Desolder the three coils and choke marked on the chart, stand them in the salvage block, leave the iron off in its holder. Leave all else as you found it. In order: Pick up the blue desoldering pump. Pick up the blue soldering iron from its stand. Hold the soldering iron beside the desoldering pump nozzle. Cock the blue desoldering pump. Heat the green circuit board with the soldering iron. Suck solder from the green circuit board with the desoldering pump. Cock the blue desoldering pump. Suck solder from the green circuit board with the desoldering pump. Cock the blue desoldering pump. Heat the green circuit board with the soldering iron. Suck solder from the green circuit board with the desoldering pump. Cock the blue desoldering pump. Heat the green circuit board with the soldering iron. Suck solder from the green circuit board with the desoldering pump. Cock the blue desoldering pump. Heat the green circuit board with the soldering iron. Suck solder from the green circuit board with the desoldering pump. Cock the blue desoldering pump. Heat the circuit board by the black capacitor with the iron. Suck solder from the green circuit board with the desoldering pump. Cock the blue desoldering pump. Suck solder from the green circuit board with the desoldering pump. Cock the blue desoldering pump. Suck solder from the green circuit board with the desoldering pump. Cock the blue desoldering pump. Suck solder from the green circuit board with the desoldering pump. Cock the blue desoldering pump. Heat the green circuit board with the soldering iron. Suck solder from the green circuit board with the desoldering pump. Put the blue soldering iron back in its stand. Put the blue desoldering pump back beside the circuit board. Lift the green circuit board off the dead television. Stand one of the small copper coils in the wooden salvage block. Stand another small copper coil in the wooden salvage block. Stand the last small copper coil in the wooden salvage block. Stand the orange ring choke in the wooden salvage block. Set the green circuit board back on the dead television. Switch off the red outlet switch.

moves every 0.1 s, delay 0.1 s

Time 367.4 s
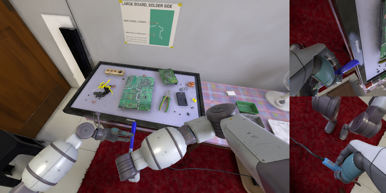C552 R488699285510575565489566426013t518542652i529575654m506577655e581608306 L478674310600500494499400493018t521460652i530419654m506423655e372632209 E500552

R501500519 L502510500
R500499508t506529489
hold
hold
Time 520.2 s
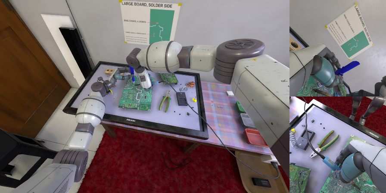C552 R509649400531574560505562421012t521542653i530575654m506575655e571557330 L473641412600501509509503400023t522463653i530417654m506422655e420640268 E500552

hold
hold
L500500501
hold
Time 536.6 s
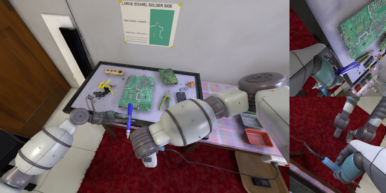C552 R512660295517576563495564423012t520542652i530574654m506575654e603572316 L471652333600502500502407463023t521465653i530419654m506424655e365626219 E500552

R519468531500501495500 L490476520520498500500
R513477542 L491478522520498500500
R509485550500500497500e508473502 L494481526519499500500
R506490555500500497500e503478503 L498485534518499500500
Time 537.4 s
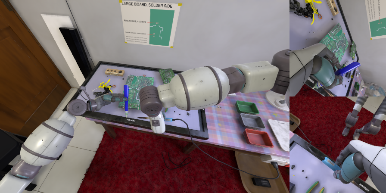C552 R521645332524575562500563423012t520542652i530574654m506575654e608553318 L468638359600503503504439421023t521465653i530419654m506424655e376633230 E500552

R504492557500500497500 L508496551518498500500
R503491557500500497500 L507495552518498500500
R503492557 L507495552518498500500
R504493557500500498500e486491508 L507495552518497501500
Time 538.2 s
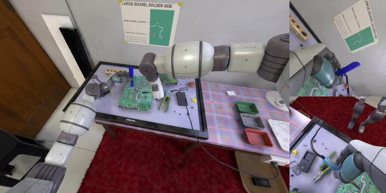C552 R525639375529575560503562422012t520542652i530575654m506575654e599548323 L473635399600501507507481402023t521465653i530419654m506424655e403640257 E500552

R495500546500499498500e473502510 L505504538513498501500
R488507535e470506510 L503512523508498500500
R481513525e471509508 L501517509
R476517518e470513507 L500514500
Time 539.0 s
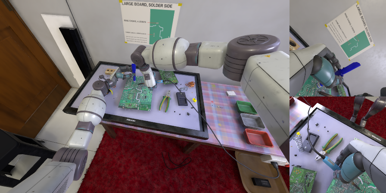C552 R515646400531574559505561421012t521542652i530575654m506575654e577553330 L476639414600500509509500400023t521465654i530419654m506425655e420639270 E500552

hold
hold
hold
hold
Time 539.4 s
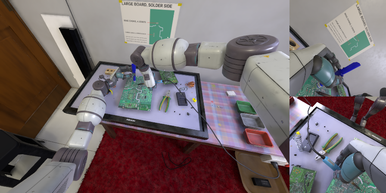C552 R515646400531574560505562421012t520542652i530575654m506575654e577553330 L476639414600500509509500400023t521465654i530419654m506425655e419639270 E500552

Lt499496499m500501499
hold
L499500500
hold
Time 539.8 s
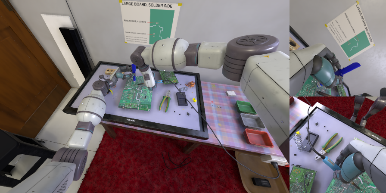C552 R515646400531574560505562421012t520542653i530575654m506575654e577553330 L476639414600500509509500400023t520465653i530419654m506424654e419639270 E500552

hold
hold
R495503504 L501500499
R491506508500500499500 L501501499501500499500
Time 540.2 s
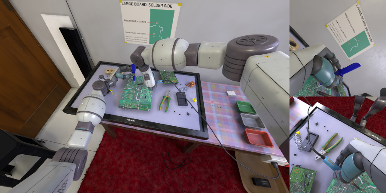C552 R515646400531574560505562421012t520542653i530575654m506575654e576554330 L475639414600500509509500400023t520465653i530419654m506424654e419639270 E500552

R491507507 L501502500
R495506503 L501502501
R499505500t502529489i500481493 L501501500500500499500
R499503499 L502501499501500498500
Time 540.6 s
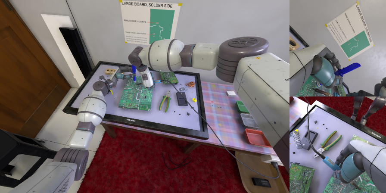C552 R512648402532574560506561421012t520542653i530575654m506575654e572556330 L476640414600499509509501400023t520465653i530419654m506424654e421639270 E500552

R499501499 L501502500
R499501499
Lt501496499
L501500500
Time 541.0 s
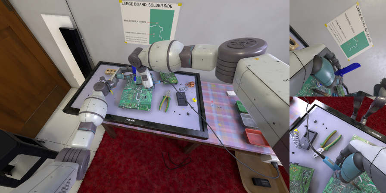C552 R512649402531574560506562421012t520542653i530575654m506575654e572556330 L476640414600497509509501400023t520465653i530419654m506424654e422640270 E500552

hold
hold
hold
hold
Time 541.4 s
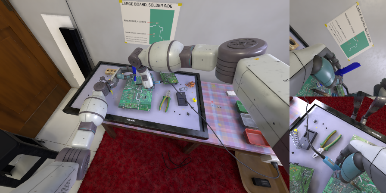C552 R512649402531574560506562421012t520542653i530575654m506575654e572556330 L477640414600497509509501400022t521465653i530419655m506424654e422640270 E500552

hold
L500499499
hold
hold
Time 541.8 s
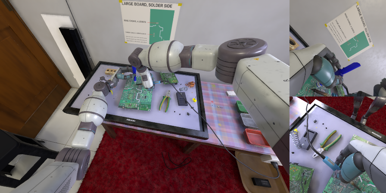C552 R512649402531574560506562421012t520542653i530575654m506575654e572556330 L477640414600497509509501400022t521465653i530419655m506424654e422640270 E500552

hold
hold
hold
hold
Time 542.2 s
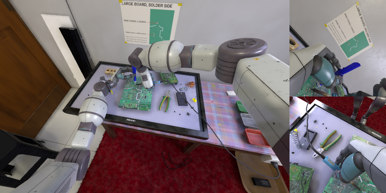C552 R512649402531574560506562421012t520542653i530575654m506575654e572556330 L477640414600497509509501400022t521465653i530419655m506424654e422640270 E500552

hold
hold
hold
Rt501529488
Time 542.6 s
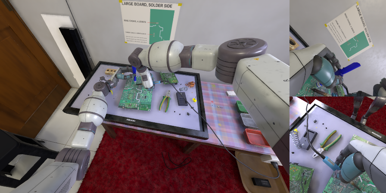C552 R512649402531574560506562421012t520542653i530575654m506575654e572556330 L477640414600497509509501400022t521465653i530419655m506424654e422640270 E500552

L501501500
hold
L500500500
hold
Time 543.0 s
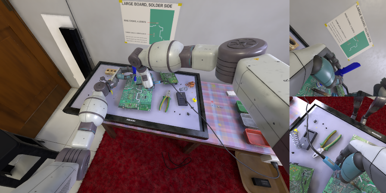C552 R512649402531574560506562421012t520542652i530575654m506575654e572556330 L477641414600497509509501400022t521465653i530419655m506424654e422640270 E500552

hold
L500500500
hold
hold
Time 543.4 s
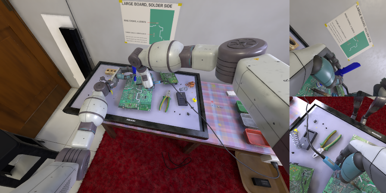C552 R512649402531574560506562421012t520542652i530575654m506575654e572556330 L477640414600497509509501400022t521465653i530419655m506424654e422640270 E500552

hold
hold
hold
hold
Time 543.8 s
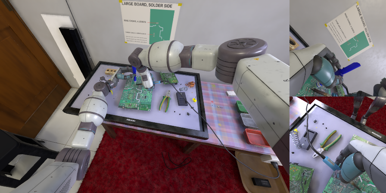C552 R512649402531574560506562421012t520542652i530575654m506575654e572556330 L477640414600497509509501400022t521465653i530419655m506424654e422640270 E500552

hold
Rt500528489i499480492 L500500501
hold
L500500500
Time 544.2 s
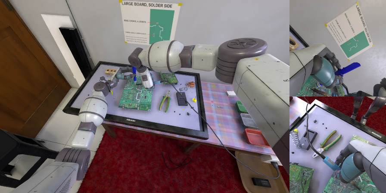C552 R512649402531574560506562421012t520542653i530575654m506575654e572556330 L477641414600497509509501400022t521465653i530419655m506424654e422640270 E500552

hold
hold
L500500500
hold
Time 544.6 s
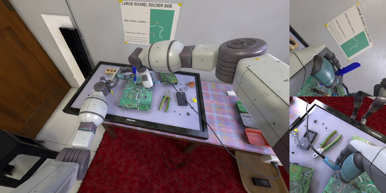C552 R512649402531574560506562421012t520542652i530575654m506575654e572556330 L477641414600497509509501400022t521465653i530419655m506424654e422640270 E500552

hold
hold
L500500500
hold
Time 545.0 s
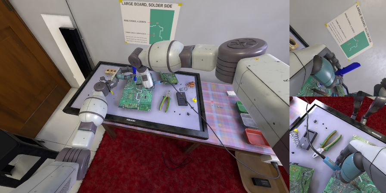C552 R512649402531574560506562421012t520542652i530575654m506575654e572556330 L477641414600497509509501400022t521465653i530419655m506424654e422640270 E500552

hold
hold
hold
hold
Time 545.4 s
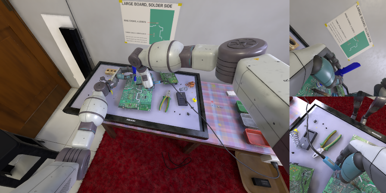C552 R512649402531574560506562421012t520542652i530575654m506575654e572556330 L477641414600497509509501400022t521465653i530419655m506424654e422640270 E500552

hold
L500501501
hold
L500500500
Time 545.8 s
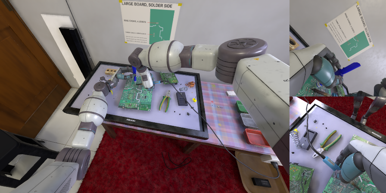C552 R512649402531574560506562421012t520542652i530575654m506575654e572556330 L477641414600497509509501400022t521465653i530419655m506424654e422640270 E500552

hold
hold
L500500500
hold
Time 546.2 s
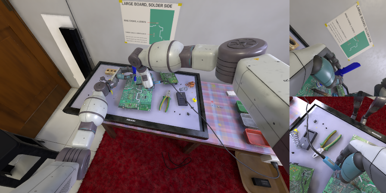C552 R512649402531574560506562421012t520542652i530575654m506575654e572556330 L477641414600497509509501400022t521465653i530419655m506424654e422640270 E500552

hold
Rt499528488
hold
hold
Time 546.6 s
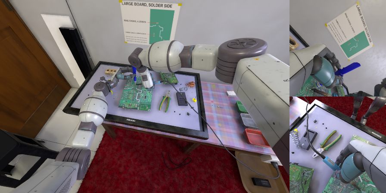C552 R512649402531574560506562421012t520542652i530575654m506575654e572556330 L477641414600497509509501400022t521465653i530419655m506424654e422640270 E500552

hold
hold
hold
hold
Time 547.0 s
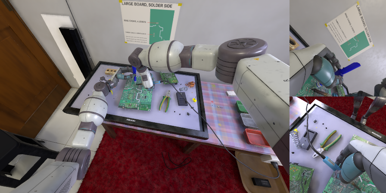C552 R512649402531574560506562422012t520542652i530575654m506575654e572556330 L477641414600497509509501400022t521465653i530419655m506424654e422640270 E500552

L500501500
hold
hold
hold
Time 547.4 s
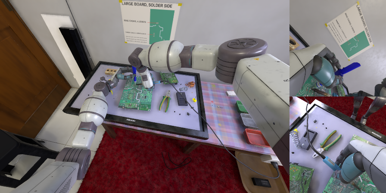C552 R512649402531574560506562422012t520542652i530575654m506575654e572556330 L477641414600497509509501400022t521465653i530419655m506424654e423640270 E500552

R500500499
hold
hold
L500500501
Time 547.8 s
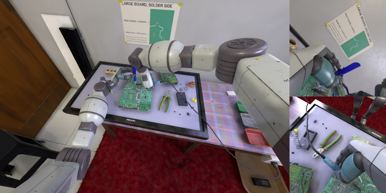C552 R512649402531574560506562422012t520542652i529575654m506575654e572556330 L477641414600497509509501400022t521465653i530419655m506424654e423640270 E500552

hold
hold
hold
hold
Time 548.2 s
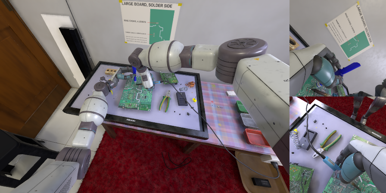C552 R512649402531574560506562422012t520542652i529575654m506575654e572556330 L477641414600497509509501400022t521465653i530419655m506424654e423639270 E500552

hold
hold
hold
hold
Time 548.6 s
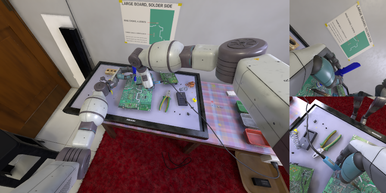C552 R512649402531574560506562422012t520542652i529575654m506575654e572556330 L477641414600497509509501400022t521465653i530419655m506424654e423639270 E500552

R504498499 L500502500
R507497498 L500504500
R507497499 L500504499
hold
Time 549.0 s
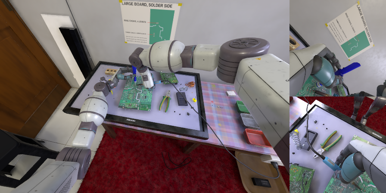C552 R514648401531574560506562421012t519542652i529575654m506575654e574555330 L477642414600497509509501400022t521465653i530419655m506424654e423640270 E500552

hold
hold
L499500502t502493499i500505499m500503499
L499500503t502488497i499508498m500505498
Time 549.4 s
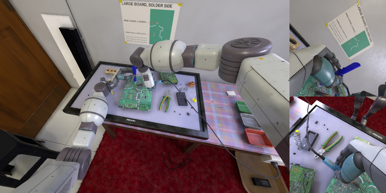C552 R514648401531574560506562421012t519542652i529575654m506575654e574555330 L477643414600497509509501400022t521465653i530419655m506424654e423640271 E500552

Lt502485496i499509497m500506498
Lt501485496i500509498m500507498
Li500508498
hold
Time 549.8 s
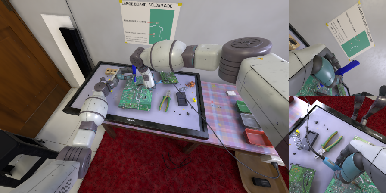C552 R514648401531574560506562421012t519542652i529575654m506575654e574555330 L476643415600497509509501400019t522462653i530421654m505425654e423639271 E500552

Lt500486496
R502497499 L500496500
R506493498 L500489500
R509488497 L500483500
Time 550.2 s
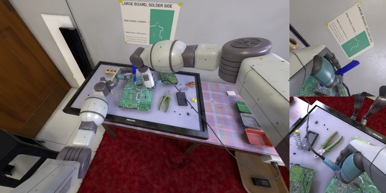C552 R515648401531574560506562421012t518542652i529575654m506575654e576555330 L476642415600497509509501400019t522462653i529421654m505425655e423639271 E500552

R509487497 L500481499
R507489498 L500485499
R504495499
hold
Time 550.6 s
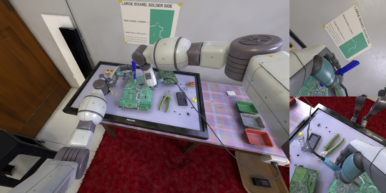C552 R518643400531574560506562421012t518542652i530574654m506576655e579552329 L476635415600497509509501400019t522462653i529421654m505425655e421639271 E500552

Rt502528490 L500500501500500499500
Lt499487496
R502497498e502495500 L499499498
R515487489e520487496 L492495489499500500500
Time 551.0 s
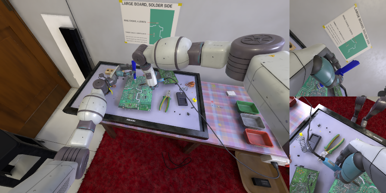C552 R518643400531574560506561421012t518542652i530574654m506576655e580552329 L476635415600496509509501400019t522462653i529422654m505425655e421639271 E500552

R526477478e537482491 L484492478497500500500
R524481463500500501500e544486487 L482493466493501500500
R511491453500500502500t503529489e535494488 L486496459489501500500
R500503445500500503500e529500489 L489501455486501499500e454502459
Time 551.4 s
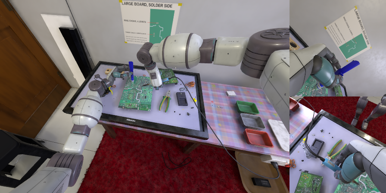C552 R525637389530574560505562422012t517541653i530573654m506576655e594547325 L471633406600497509509495401019t521462653i529422654m505425655e409641259 E500552

R495506444500500503500e523504490 L490504454484502499500
R494508442500500503500e521505490 L491505453484502499500
R494508441500500503500e518505491 L491503453484502499500
R494508440500500504500t505529488e517507491 L492503452484502499500
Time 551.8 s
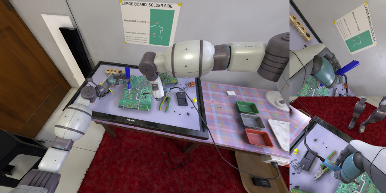C552 R524639367527574562503563423012t517541653i530573653m506576655e603548321 L467634387600499509508473404019t521462653i529422654m505425655e391639242 E500552

R494508441500500504500e516509491 L491504453484502499500t498487497m501507497
R494508442500500504500e512510492 L491505453484502499500
R494508442500500503500e510512493 L490504453484503499500
R494508441499500503500e507513494 L490504453484503499500
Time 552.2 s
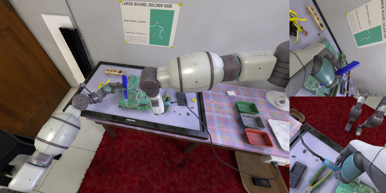C552 R521643344523574562500564423012t517542652i530573654m506576655e608552318 L463636368600499508507452412019t520463653i529422654m506425655e375633228 E500552

R494508442500500503500e506514495 L491504454484502500500
R494508443500500504500e503513496 L492506454484502500500
R494509442500500504500 L493508455483502500500
R494507443500500503500 L496510459483502499500
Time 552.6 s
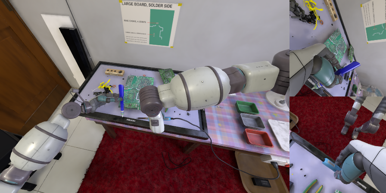C552 R519646320520575563497565424012t517542652i530573654m506576655e609558316 L460638349600500507505434425019t520463653i529422654m506425655e363624216 E500552

R493509443500500503500 L499513462484503499500
R489515449500500503500t506529489 L503517466484503499500
R483522456500500504500 L506520470483502499500
R476531466500500503500 L509523474483502499500
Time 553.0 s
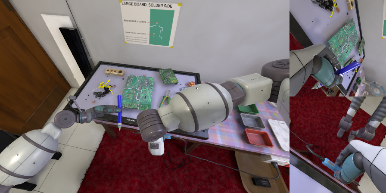C552 R515651299516575564495565424012t518542652i530573654m506576655e604569316 L460643333600500505503418442019t520463653i529422654m506425655e357619210 E500552

R471537473500500503500e468537502 L511526475483502500500e500500497
R468541477500500503500e465538500 L512527476483502500500
R468542478500500504500e467538497 L514527476483502500500
R468543478500499504500 L514528476483502500500
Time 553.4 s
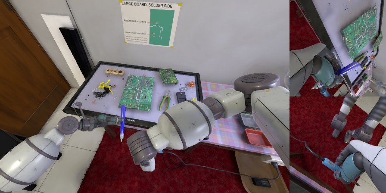C552 R503667288514575564492565425012t518541652i530573654m506576655e591585316 L465654323600500503501407464019t520463653i529422654m506425655e358619209 E500552

R468543479500499504500 L514528477484502500500
R472544483 L514526480487501500500
R478545488500500502500 L516525482489501500500
R485546494500500502500 L517523486492501500500
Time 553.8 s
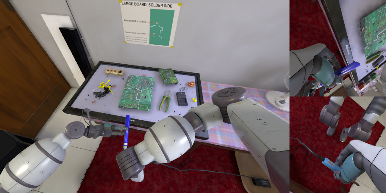C552 R491684280511576564490565425012t518542652i530573654m506576655e579599312 L471664314600499502500401483019t520463653i529422654m506425655e361621208 E500552

R490544500 L518521489495501500500
R496529510 L517520492
R499512520e502494503 L516519495
R501501528 L511517497
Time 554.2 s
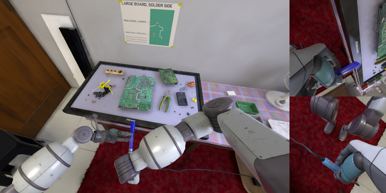C552 R487699282510575565489566425012t518542652i530573654m506576655e576604310 L478673310600499501499401490019t520463653i529422654m506425655e365626208 E500552

R501500528 L506515499
R501500520 L501509500
L500503500
Rt506530489i499482493
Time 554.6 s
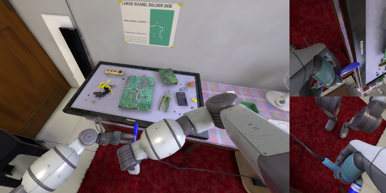C552 R488699291510576564489565425012t518542652i530573654m506576655e578600311 L480678309600499501499401489019t520463653i529422654m506425655e368628208 E500552

R500499500
hold
Lt500486496i500506498m501508496
hold
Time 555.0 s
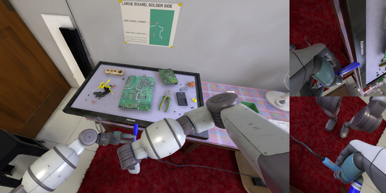C552 R488699291510576564489565425012t518542653i528574654m506575655e578600312 L480678309600499501499401489019t520463653i529422654m506425655e368628208 E500552

hold
R500500506 L499500502498499501500
R501500514 L498501504496498503500
R501500519 L498501506495498504500
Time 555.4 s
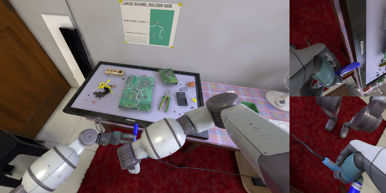C552 R488699292510576564489565425012t518542653i528574654m506575655e578600312 L480678309600500501500400490019t520463653i529422654m506425654e367628209 E500552

R500500518 L500501505495498504500
R500500515 L500499506496499503500
R500500512 L500499507
R501500513 L500499510
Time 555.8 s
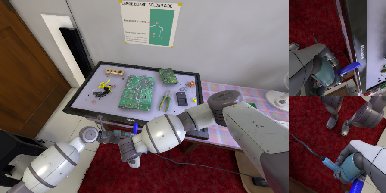C552 R488699299510576564489565425012t518542653i528574654m506575654e579598313 L479679312600505503505400497019t520463653i529422654m506425654e367628213 E500552

R500500516 L501499512
R501500519 L501498515
R501501520 L501498516
R501501521e501491505 L501498516
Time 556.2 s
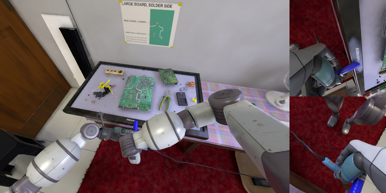C552 R488699304509575566489566426012t518542653i528574654m506575654e580596314 L480678317600505503505400497019t520462653i529422654m506424654e369629217 E500552

R501501521 L501499515
R501501520 L500499513t501488497m500510496
R501501518 L500499510
R501501515 L500499506
